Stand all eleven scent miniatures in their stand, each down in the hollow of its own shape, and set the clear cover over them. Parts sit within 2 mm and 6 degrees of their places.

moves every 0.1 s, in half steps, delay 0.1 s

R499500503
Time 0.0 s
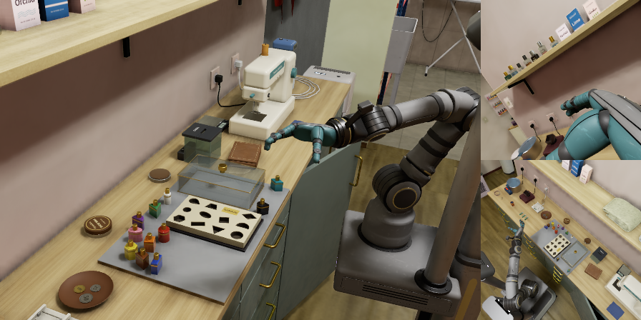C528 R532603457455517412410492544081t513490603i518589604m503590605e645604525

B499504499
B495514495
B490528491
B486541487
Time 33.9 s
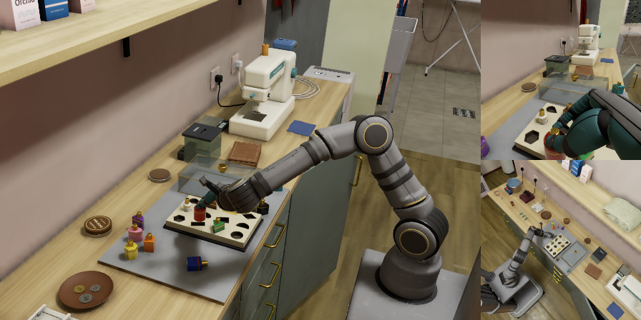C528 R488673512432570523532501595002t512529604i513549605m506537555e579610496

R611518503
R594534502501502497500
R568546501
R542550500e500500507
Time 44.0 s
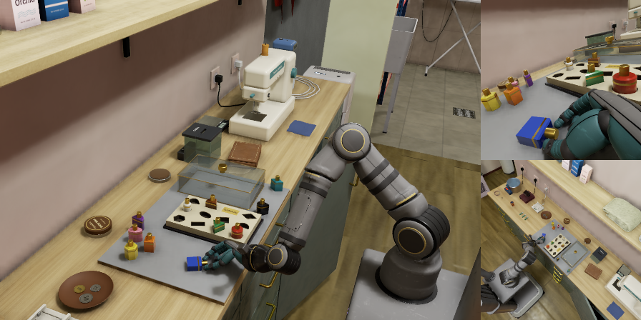C528 R492702488416553488485500599010t513524604i513555606m505537562e572622507

Rt499504500i500493500
hold
Rt500504500i501493500
Rt500502499i501496498
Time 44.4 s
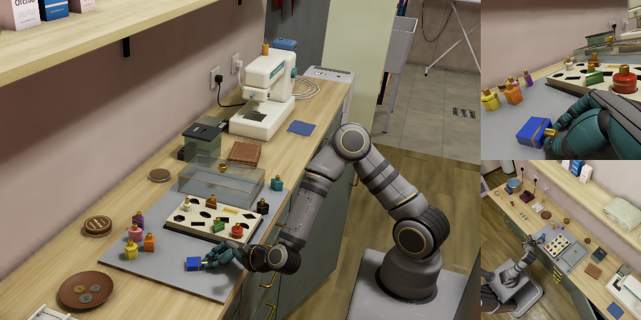C528 R492702488416553488485500599004t513526605i513549606m505537562e572622507

Rt500506498i501492497m500500499
Rt500508498m500500497
Rt500505499i501496499
Rm500500497
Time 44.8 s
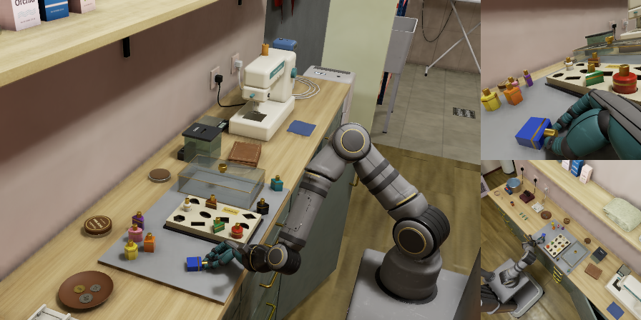C528 R492702488416553488485500599003t513526605i513547606m505537560e572622507

Rm500500497
hold
hold
R498496501500498496500
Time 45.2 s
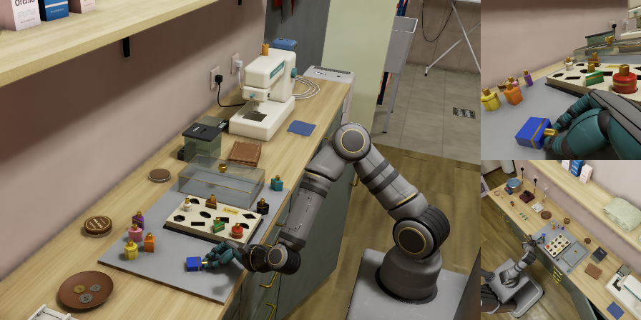C528 R492702488416553488485500599004t513526605i514548606m505537557e572622507

R498494501502496492500
R498490501503492486500
R499488503503490482500
R498486504504486476500e528472500
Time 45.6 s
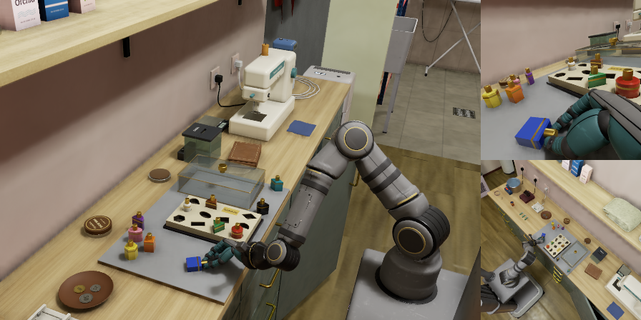C528 R492701488420558486482499598004t513526605i514548606m505537557e574621507

R498482504506484471500e533470497
R498478504507480465500
R498476501511478463500
R498472501512478462500
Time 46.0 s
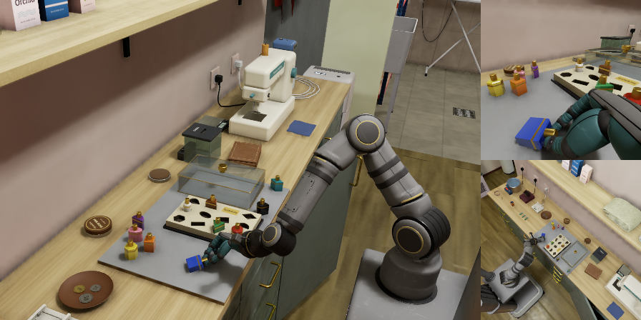C528 R492699488434572481472500596004t513526605i514548606m505537557e579616506

R498470501513478464500
R500470500513476464500
R500470500515476463500
R501470497518476464500
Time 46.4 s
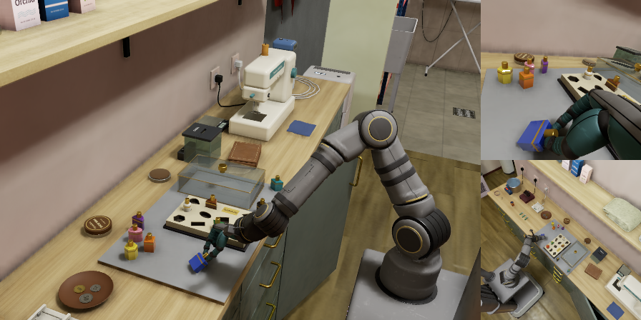C528 R492694488454586480459500591004t513526605i514548606m505537557e584610502

R501470497518476464500
R502472496519476465500t502505499i500495498
R505474497519478465500
R507474496522476466500
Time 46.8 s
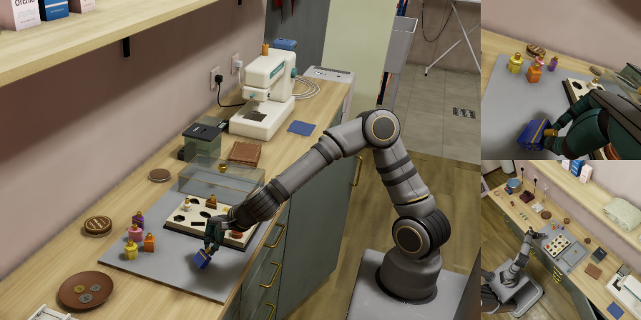C528 R493690488476596485447500585004t513526605i513548606m505537557e585609502

R509474495523476468500
R508476493525476468500
R505478492525478468500
R498486492526478470500
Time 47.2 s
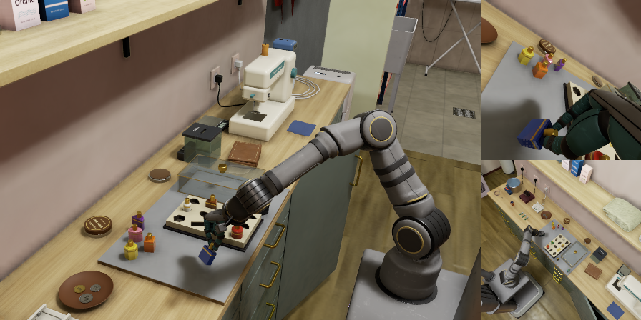C528 R495686487497600497436500576004t514526605i513548606m505537557e583610501

R489496493527478472500
R483506494527478472500
R479512496528478474500
R482516497530478475500
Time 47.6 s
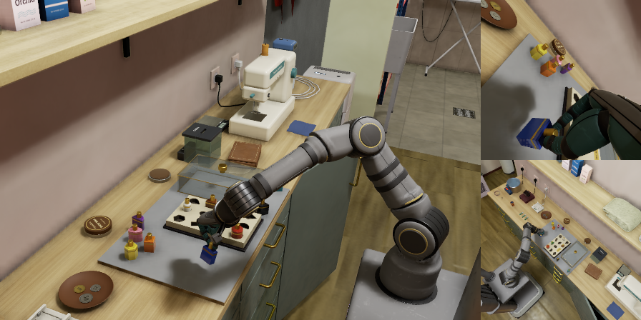C528 R494685486514598514426501567004t514526605i513548606m505537557e576614499

R484516496531478477500
R489514497529480478500
R492514498526482482500
R495512499521484488500
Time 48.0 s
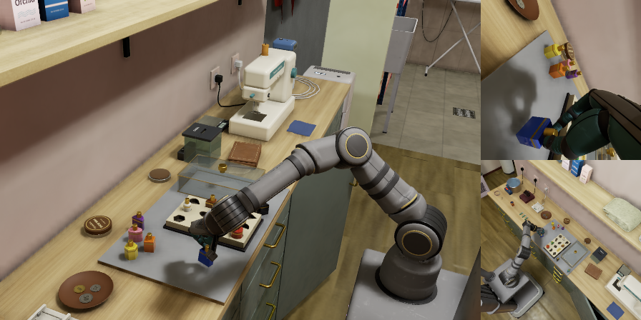C528 R491688486524591534418501557004t514526605i513548606m505537557e569619495

R497510499517488490500
R499506498512492493500
R500504500507494496500
Rt499505498
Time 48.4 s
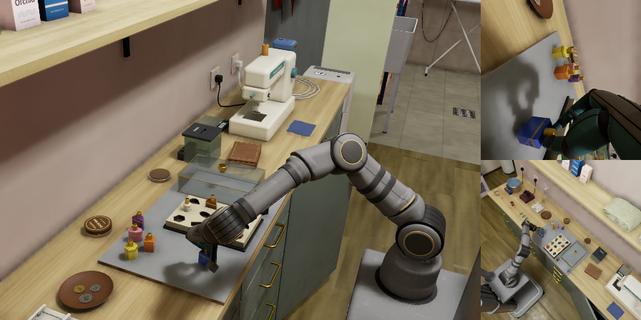C528 R491689486527585544414500552004t514526605i513548606m505537557e566622492

hold
R501500502500500500500
hold
hold
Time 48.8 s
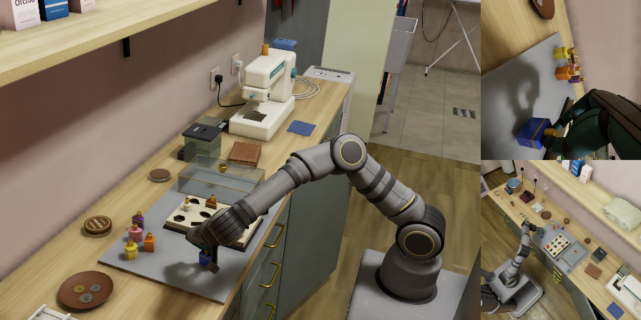C528 R491690486527585545414500550004t513526604i513548606m505537557e566622492

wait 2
R501500502
R501502502498500501500
R502506503498500504500
R502506503
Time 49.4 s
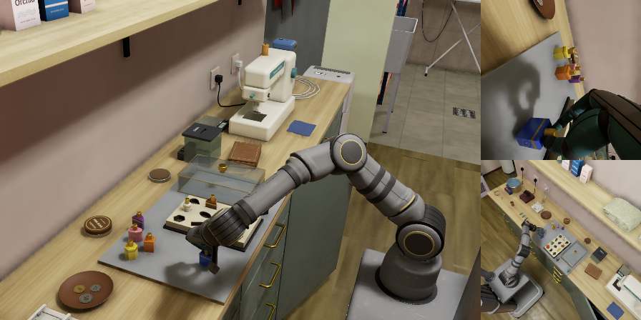C528 R491690486527585545414500551004t513526604i513548606m505537557e566622492

R502508503498500504500
R501508502
R501506502
R501504502
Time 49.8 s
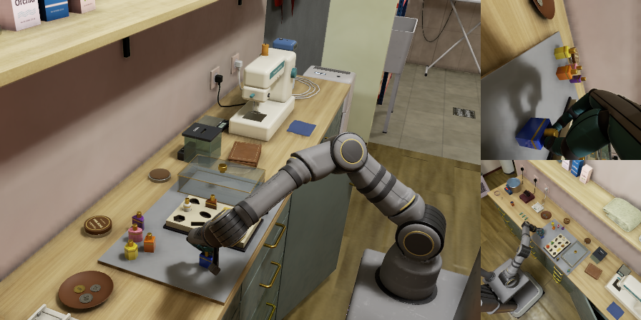C528 R491691486525586544414499550004t513526604i513548606m505537557e566622492

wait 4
Rt501504499i500497499
Rt500501500i500499500
Rt500499500i500501500
Rt500498500i500501500
Rt500498500i500502500
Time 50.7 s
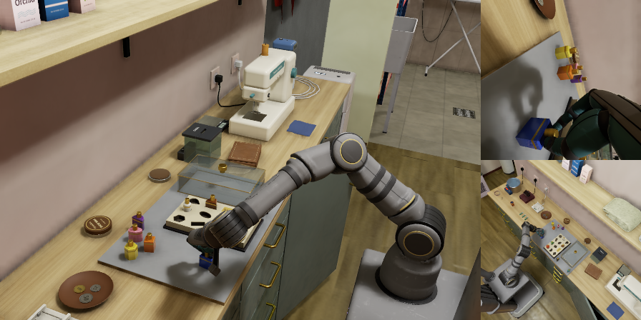C528 R491692486525586544414499551005t513525604i513549606m505537557e566622492

Rt500497500i500503500
Rt500495500i499507500m500500501
Rt500494500i499509500m500500502
Rt500497500
Rm500500502
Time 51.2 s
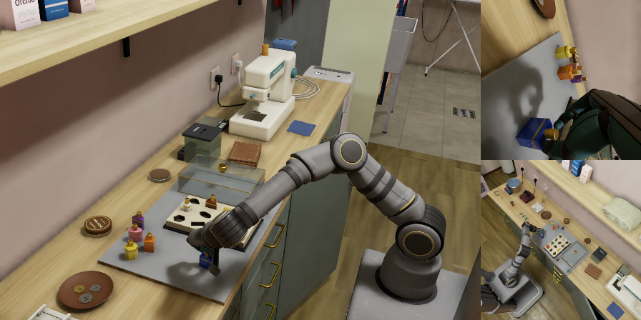C528 R491692486525586544414499551013t513520604i513555606m505537558e566622492

Rm500500502
Rm500500502
Rm500500502
R499498503495504503500m500500502
R500496504490506506500
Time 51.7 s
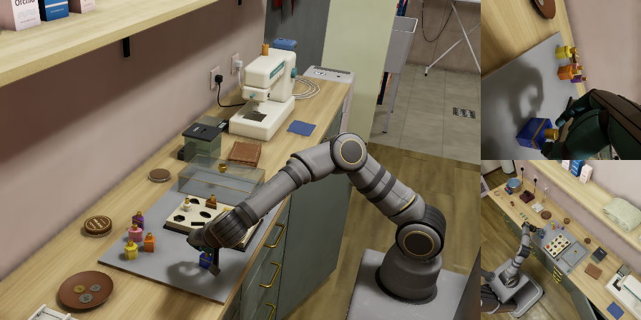C528 R491692486525586544414499551016t513519604i512559606m505537561e566622492

R501492506483512510500
R503490505478516513500
R504488507474520518500
R504488507471522522500
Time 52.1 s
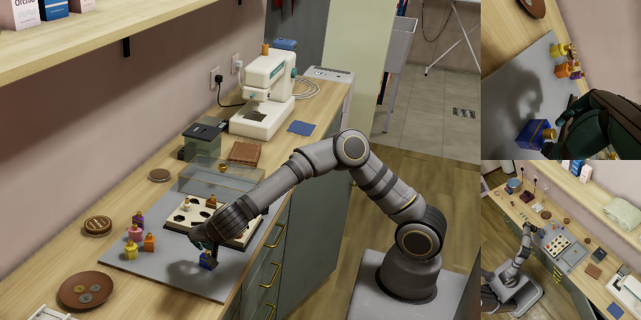C528 R491691486522592533418499557016t513519604i512559606m505536562e568620494

R507486508470522525500e529480529
R508486509470524525500
R511486510470524525500
R511488510472524526500
